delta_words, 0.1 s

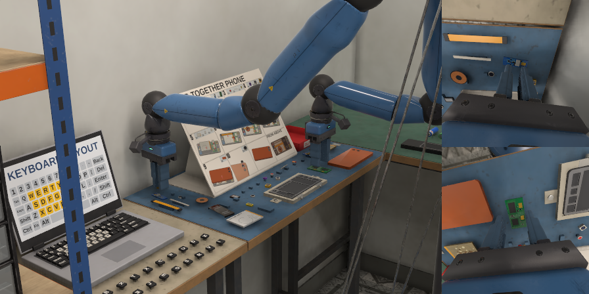R 277 675 1783, 0 100 0, -63 0 -78, 40. L -184 668 1615, 0 100 0, -69 0 73, 16. Base. Camera 706, -1 33 94, 100 3 0

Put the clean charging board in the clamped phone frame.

R right 0 L away 1 B500500500
